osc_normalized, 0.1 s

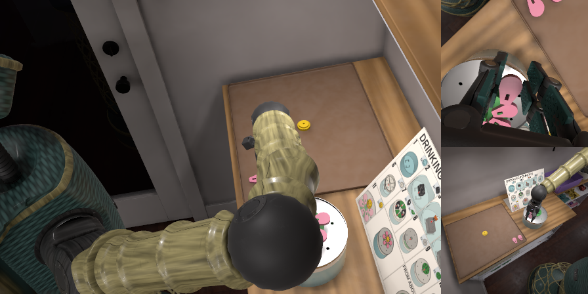R 545 -261 174, 1 2 -100, 100 3 1, 31. Base. Camera 90 -832 1142, 33 59 -74, 76 -63 -16

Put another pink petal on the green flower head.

[-0.044, -0.075, -0.014, 0.000, 0.003, 0.005, 1.00, 0.000, 0.000, 0.000]
